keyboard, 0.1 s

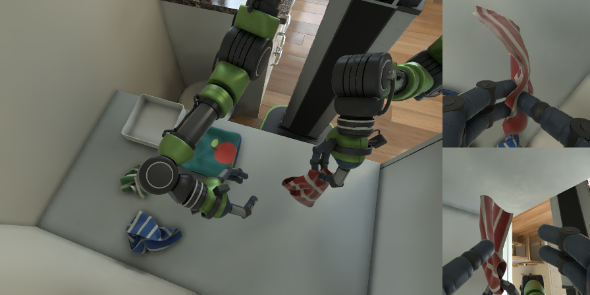R 34 587 122, 68 67 30, -44 5 90, 42, tips 0 -30 145, 12 29 146, -12 29 146. L 210 544 148, -11 97 -22, 12 -21 -97, 0, tips 0 8 142, 12 -8 144, -12 -9 144. Base. Camera 831, -5 93 37, 100 5 0

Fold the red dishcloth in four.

R> d9 r4 w1 e2 x1 middle 0 -1 1
